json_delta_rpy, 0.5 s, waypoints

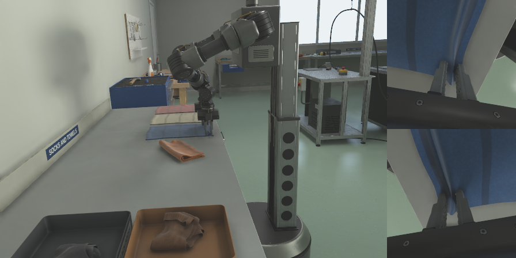R 301 -148 836, 0 0 -100, 100 1 0, 16. L 291 49 835, 0 0 -100, -100 -1 0, 16. Base. Camera 377 1689 1321, 0 -96 -27, -100 2 -5

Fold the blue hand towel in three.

{"right": {"position": {"x": 3.1, "y": -1.0, "z": -3.1}, "grip": 0.08}, "left": {"position": {"x": 2.0, "y": 0.9, "z": -3.1}, "grip": 0.05}, "base": {"forward": 0.1, "left": 0.0, "turn_left": 0.0}}
